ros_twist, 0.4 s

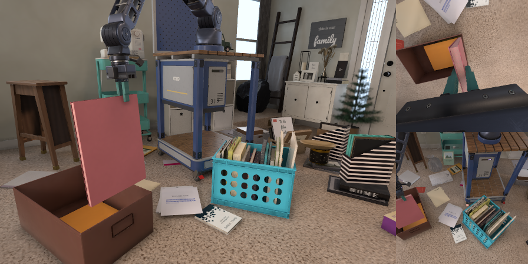R 580 -805 624, 6 3 -100, 92 38 7, 17. Camera 1470 -1081 743, -79 55 -27, 57 82 2

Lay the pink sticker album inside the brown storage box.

twist: {linear: {x: -0.058, y: -0.025, z: -0.156}, angular: {x: 0.06, y: -0.17, z: 0.00}}
gripper: {position: 0.000}
